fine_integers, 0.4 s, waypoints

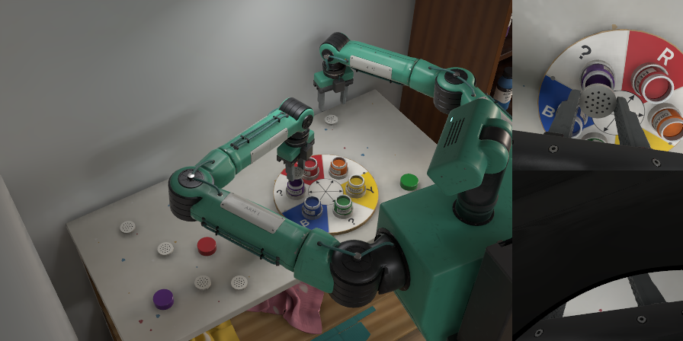R 800 -73 79, 0 0 -100, 0 -100 0, 63. L 563 157 104, 0 -1 -100, 50 -86 1, 41. Base. Camera -598 686 1465, 65 -23 -73, -38 -92 -4
79951,-7291,7933,-31412,-15,-55,6342,56337,15743,10380,30261,8192,2,4055,0,0,0

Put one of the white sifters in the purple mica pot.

79926,-7323,7939,-31413,-16,-50,6342,56338,15770,9385,30263,8193,-1,3060,2,14,5
